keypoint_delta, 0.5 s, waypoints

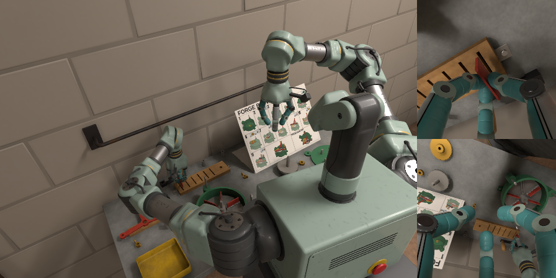R 165 487 721, 0 100 0, -95 0 -32, 31, tips 0 -24 147, 20 12 147, -20 12 147. L -204 813 834, -4 100 7, -86 0 -51, 0, tips 0 10 147, 5 -5 146, -6 -5 146. Base. Camera 876, -6 59 81, 100 10 0

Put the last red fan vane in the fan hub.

R500500500504500501496500498t500500500i501500500m499500500 L598419387498500502511500494t500485492i487512490m514512489 B500500500
